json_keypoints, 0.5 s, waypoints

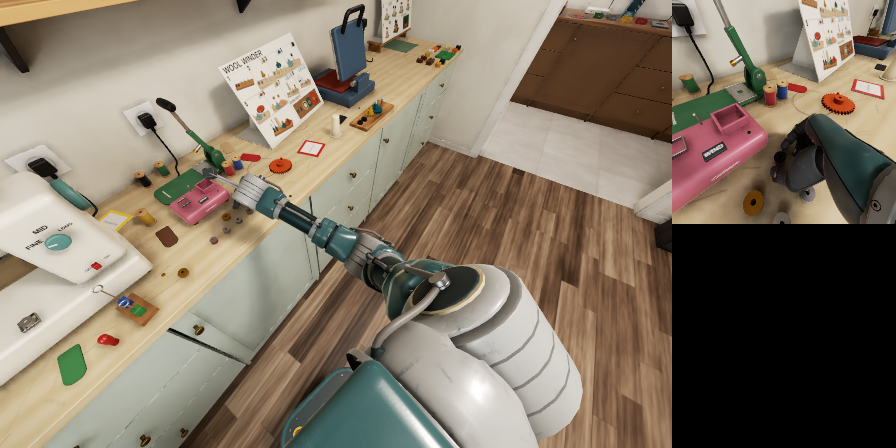R 704 -159 15, 41 39 -82, 70 -72 0, 17, tips 16 25 124, 15 69 125, 6 43 75, -10 40 66, -21 39 59. Base. Camera 109 -52 574, 45 -40 -80, -66 -75 0
{"arm": {"points": [655.0, -206.2, 113.5, 691.3, -146.2, 14.5, 716.8, -172.5, 14.6], "thumb": [15.6, 24.8, 124.3], "index": [15.1, 69.4, 125.1], "middle": [6.4, 43.4, 74.6], "ring": [-9.8, 40.3, 65.8], "little": [-21.3, 38.6, 59.2]}, "base": [0.0, 0.0, 0.000]}

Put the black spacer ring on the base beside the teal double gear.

{"arm": {"points": [654.8, -206.0, 112.5, 694.9, -149.7, 13.6, 713.3, -168.6, 13.8], "thumb": [14.8, 31.7, 124.3], "index": [15.1, 61.6, 125.2], "middle": [5.9, 43.7, 74.6], "little": [-21.1, 38.5, 59.1]}, "base": [0.1, -0.3, 0.000]}
